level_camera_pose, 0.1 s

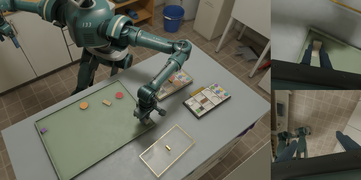R -710 788 943, 0 100 0, -88 0 47, 110. L 47 918 521, 0 100 0, -70 0 -71, 21. Base. Camera 958, 0 79 61, 100 0 0
R322697486500600500412500547110 L512729380500600500430500429021 B500500500

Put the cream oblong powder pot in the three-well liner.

R323697486 L517724383500600500421500439012
